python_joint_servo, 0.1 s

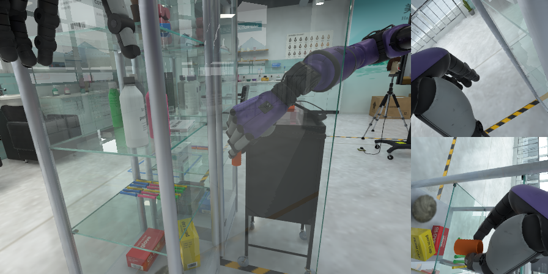R joints 65 82 -80 130 37 -40 -4, 679 -485 252, 51 -34 -79, 50 86 -5, 16, tips 26 51 218, 27 109 219, 12 79 110, -17 74 98, -39 73 89. L joints 98 8 -67 79 53 -98 62, 872 -29 589, 0 0 -100, -100 0 0, 168, tips 26 19 216, 37 -182 218, 7 -183 219, -22 -184 213, -49 -181 180. Torso joints 408. Camera 544 288 540, 31 -91 -28, -95 -31 -4
right.servo_j([1.138, 1.424, -1.395, 2.273, 0.652, -0.698, -0.064])
right.gripper.move(0.016)
right.move_thumb(0.026, 0.051, 0.218)
right.move_index(0.027, 0.109, 0.219)
right.move_middle(0.012, 0.079, 0.110)
right.move_ring(-0.017, 0.074, 0.098)
right.move_little(-0.039, 0.073, 0.089)
left.servo_j([1.710, 0.133, -1.173, 1.374, 0.933, -1.717, 1.075])
left.gripper.move(0.168)
left.move_thumb(0.026, 0.019, 0.216)
left.move_index(0.037, -0.182, 0.218)
left.move_middle(0.007, -0.183, 0.219)
left.move_ring(-0.022, -0.184, 0.213)
left.move_little(-0.049, -0.181, 0.180)
torso.move(0.408)

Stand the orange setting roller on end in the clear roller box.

right.servo_j([1.208, 1.508, -1.359, 2.279, 0.901, -0.703, -0.245])
right.gripper.move(0.001)
right.move_thumb(0.028, 0.063, 0.215)
right.move_index(0.029, 0.097, 0.216)
right.move_little(-0.038, 0.073, 0.089)
left.servo_j([1.710, 0.134, -1.173, 1.377, 0.931, -1.716, 1.077])
